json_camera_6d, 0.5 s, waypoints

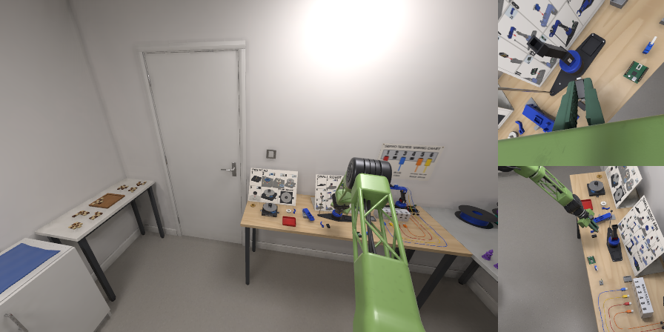R 653 321 1267, 42 45 79, 68 41 -60, 13. Base. Camera 970, 0 -91 -42
{"arm": {"position": [0.653, 0.321, 1.267], "rotation": [0.596, -0.791, 0.136, 0.684, 0.412, -0.602], "gripper": 0.013}, "base": [0.000, 0.000, 0.000]}

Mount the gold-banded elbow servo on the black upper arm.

{"arm": {"position": [0.660, 0.244, 1.271], "rotation": [0.437, -0.855, 0.279, 0.872, 0.327, -0.364], "gripper": 0.000}, "base": [0.000, 0.000, 0.000]}
